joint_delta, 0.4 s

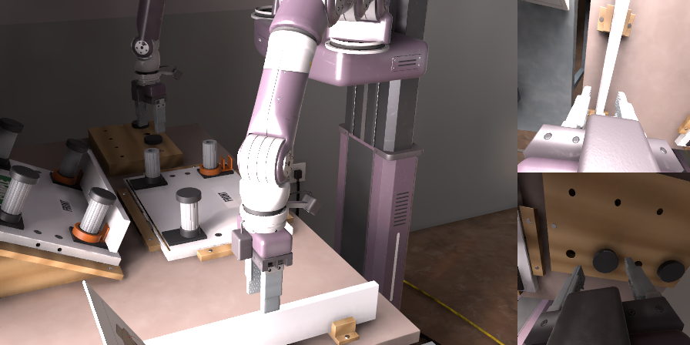R joints 29 39 60 68 -1 13 -50, 360 -357 89, -1 0 -100, 36 -93 -1, 70. L joints 44 84 -12 72 0 36 -44, 429 540 114, 0 0 -100, 0 -100 0, 43. Torso joints 880. Base. Camera 772 1274 671, -38 -83 -40, -91 41 1

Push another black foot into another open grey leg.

R505525498483497493497500 L500500500500500500501500 B500500500
